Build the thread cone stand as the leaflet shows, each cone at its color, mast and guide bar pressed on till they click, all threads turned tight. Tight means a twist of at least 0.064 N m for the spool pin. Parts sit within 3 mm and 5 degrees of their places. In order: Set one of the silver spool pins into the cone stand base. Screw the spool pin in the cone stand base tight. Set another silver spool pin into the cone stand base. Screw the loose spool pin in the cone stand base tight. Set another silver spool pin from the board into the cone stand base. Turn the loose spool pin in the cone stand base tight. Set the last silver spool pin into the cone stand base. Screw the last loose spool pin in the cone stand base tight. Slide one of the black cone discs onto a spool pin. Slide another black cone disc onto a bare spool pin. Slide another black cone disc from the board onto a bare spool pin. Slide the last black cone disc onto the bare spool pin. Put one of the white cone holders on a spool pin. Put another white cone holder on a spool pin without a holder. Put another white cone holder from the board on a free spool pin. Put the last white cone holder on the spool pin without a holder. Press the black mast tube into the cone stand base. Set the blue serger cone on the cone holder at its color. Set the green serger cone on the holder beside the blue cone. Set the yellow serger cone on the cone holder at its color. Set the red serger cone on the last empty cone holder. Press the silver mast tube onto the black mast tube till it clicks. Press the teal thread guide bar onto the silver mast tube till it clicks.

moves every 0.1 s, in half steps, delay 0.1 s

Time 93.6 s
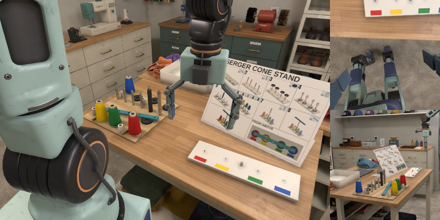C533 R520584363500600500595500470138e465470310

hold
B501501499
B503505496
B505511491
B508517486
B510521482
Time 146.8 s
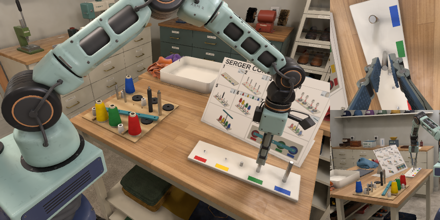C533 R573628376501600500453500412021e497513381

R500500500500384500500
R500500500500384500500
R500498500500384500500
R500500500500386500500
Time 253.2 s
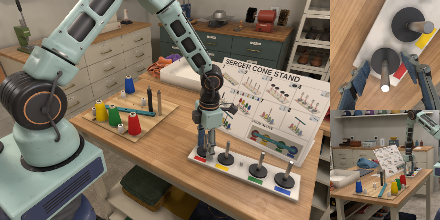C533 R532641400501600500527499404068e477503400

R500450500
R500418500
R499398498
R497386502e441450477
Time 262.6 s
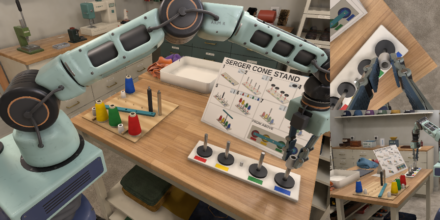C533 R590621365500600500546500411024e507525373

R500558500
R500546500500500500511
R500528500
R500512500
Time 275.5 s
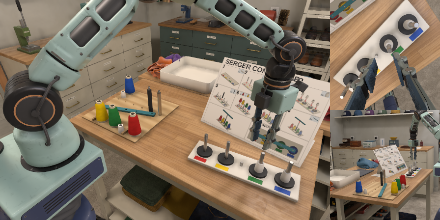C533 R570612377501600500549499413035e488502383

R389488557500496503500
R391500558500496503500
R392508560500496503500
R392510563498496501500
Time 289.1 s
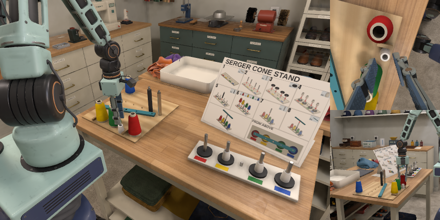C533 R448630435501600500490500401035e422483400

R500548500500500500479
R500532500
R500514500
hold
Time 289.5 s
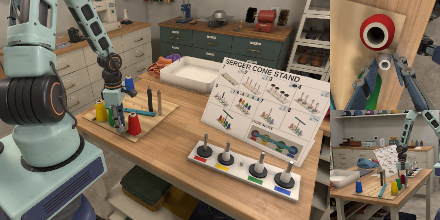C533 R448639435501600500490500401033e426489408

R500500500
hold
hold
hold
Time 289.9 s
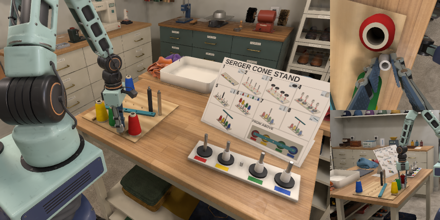C533 R448640435501600500490500401024e426489408

hold
R500480500
R500454500
R500426500
R502406499
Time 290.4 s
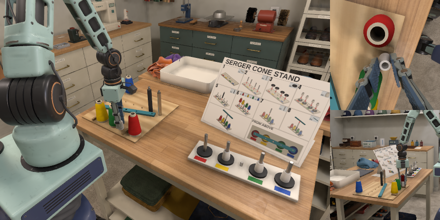C533 R448633435500600500490500401024e424486404

R512400493
R530406486
R561424477
R588448466
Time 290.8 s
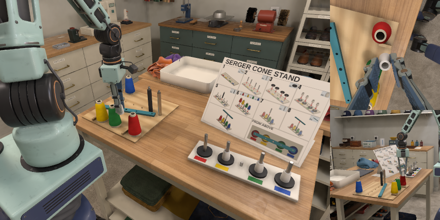C533 R451615434501600501490501401024e422476386

R606470460
R609484457
R611494456
R611500456e533512525
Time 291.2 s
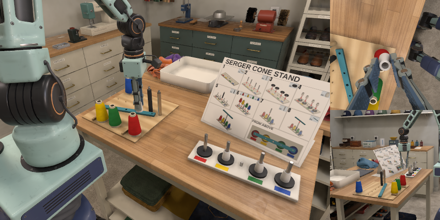C533 R475607424500600500490500401024e429474381

R611504456e538514531
R609504457e545516531
R608504456499498498500e551520529
R611504456e558524528
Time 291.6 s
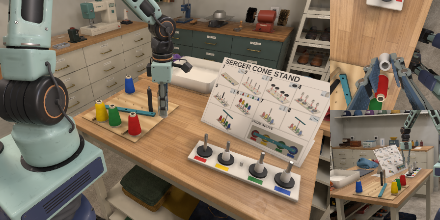C533 R498607414500600500490500401024e438477386

R611504456e563526524
R608504456e565528520
R600512459e568532518
R587522465e564534516
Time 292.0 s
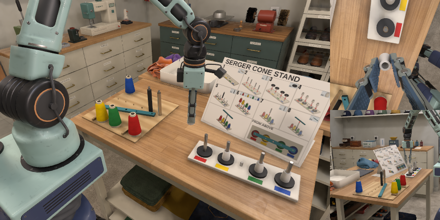C533 R519608405500600499491499400024e452483392

R558530477e548530513
R530530489e530520509
R509518498e512510506
Re501502502
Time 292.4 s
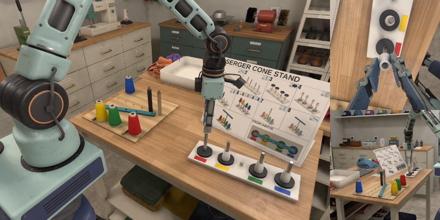C533 R532614400500600499491499400024e463490395

hold
hold
R500502500
R499504498
R499508498
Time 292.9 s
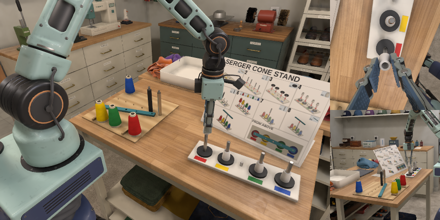C533 R533615400500600499491499400024e464490395

R500510500
R500512500
R500510500
R500510500
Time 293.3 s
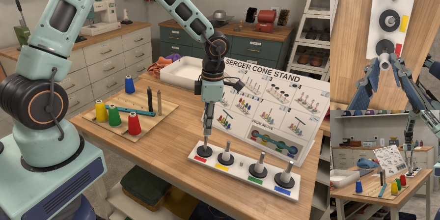C533 R533616400500600499491499400024e464491395

hold
hold
hold
R500520500
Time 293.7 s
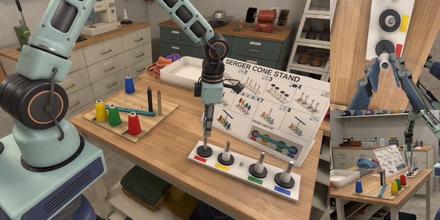C533 R533618400500600499491499400024e465491396

R500542500
R500558500
R498562501
R500558500
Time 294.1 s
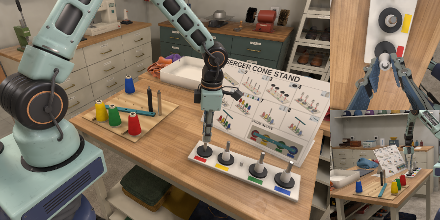C533 R532626400500600499491499400024e469495397

R500546500502500499511
R500526500
R500510500
R500502500
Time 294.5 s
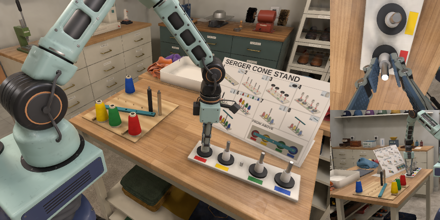C533 R532636400500600500491500400030e474500399

hold
hold
hold
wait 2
R500476500
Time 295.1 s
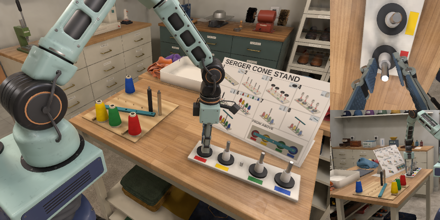C533 R532636400501600500491500400036e474500399

R500446500
R500414500
R497396505500498500491e446454484
R481396525498496501500
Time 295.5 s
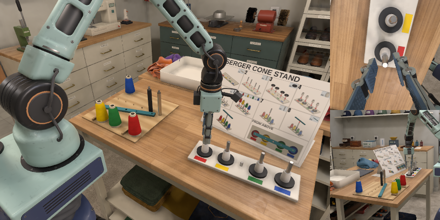C533 R532622400501600500491500400035e469494397

R461406551498492501500
R444428575498490501500
R432450592500486500500
R424472601500484500500
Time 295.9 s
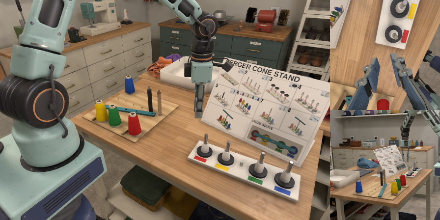C533 R523604412501600500497500400026e454485394

R421482603500486503500
R421488603500486503500
R422490605501484502500
R423492602500484500500
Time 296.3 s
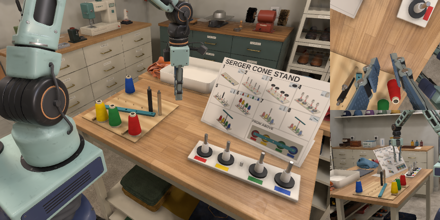C533 R509600432501600499507499400026e444483396

R423492602500486500500
R421492603501486502500e464516531
R423492602501484502500
R426498599501484502500
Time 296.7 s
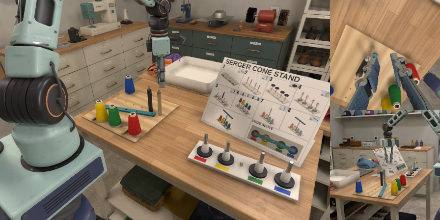C533 R492598454501600499518499402026e436485402

R433508589503486500500
R454522562503492500500
R476530534500496500500
R491522512
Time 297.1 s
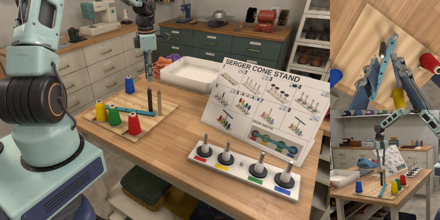C533 R478601473501600499528499404026e431490410

hold
R502500499503500500500
hold
R502500499
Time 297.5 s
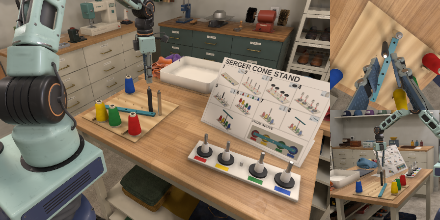C533 R478603474501600500528500404027e431492411

R499502498
R499520498
R500538500
R501546502
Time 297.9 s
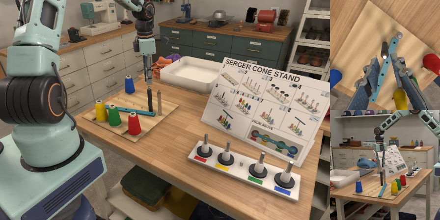C533 R477606474501600500528500404026e431492412

R500544500
R499528498
R500512500
hold
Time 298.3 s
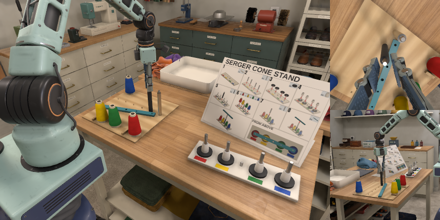C533 R477613474501600500528500404027e432495415

hold
R500500500500500500474
hold
hold
hold
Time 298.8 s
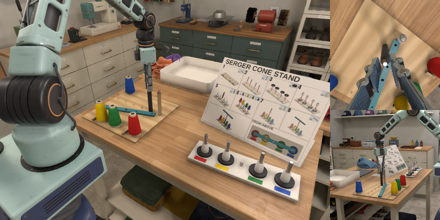C533 R477613474501600500528500404016e432496415

hold
hold
hold
hold
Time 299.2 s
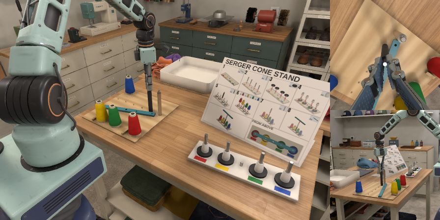C533 R477613474501600500528500404008e432496415

R500478500
R501454494
R503434475
R506428449
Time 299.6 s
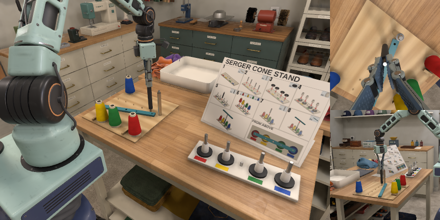C533 R478607473501600500528500404008e432493413

R511436420
R518452397
R523468387
R532476386
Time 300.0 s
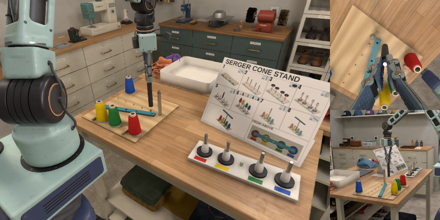C533 R480595458501600501528501404008e431482397

R539484385
R546486387
R554486394
R562486395
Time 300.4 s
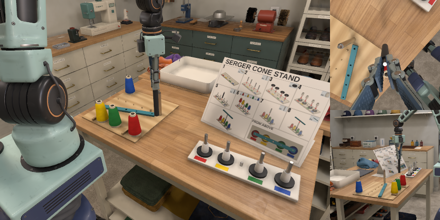C533 R489591430501600501528501404008e433475381

R572486400
R576486406e516498488
R585486415
R590488424
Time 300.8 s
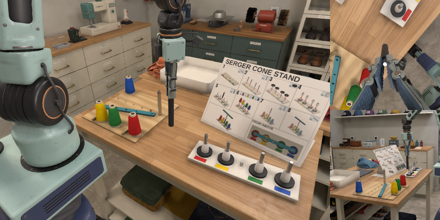C533 R504588409500600501528500404008e437473373

R598488430
R601486438
R607488446
R612494452
